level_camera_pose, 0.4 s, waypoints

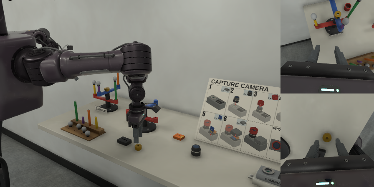R -25 573 1075, 0 100 0, -28 0 -96, 46. L -382 414 1503, 45 85 28, 53 0 -85, 42. Base. Camera 1483, -1 33 94, 100 3 0
R494643519500600500472500404046 L404603626545585528553500415042 B500500500

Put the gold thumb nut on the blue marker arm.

R493654519500600500472500404046
